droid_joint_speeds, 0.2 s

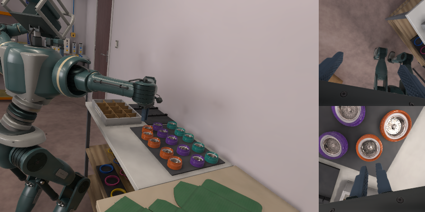R joints 109 87 -112 115 -91 87 -63, 359 -416 80, 0 0 -100, -100 -2 0, 17. L joints 138 64 -108 111 119 -107 48, 359 302 300, 0 0 -100, 0 -100 0, 110. Torso joints 317. Base. Camera -597 -900 499, 88 37 -30, 43 -89 15

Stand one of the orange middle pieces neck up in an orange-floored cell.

[-0.04, 0.07, 0.02, -0.13, -0.03, 0.00, -0.16, 0.85, -0.01, 0.00, 0.00, -0.01, 0.00, 0.00, -0.01, 0.00, 0.000, 0.000, 0.000, 0.00]
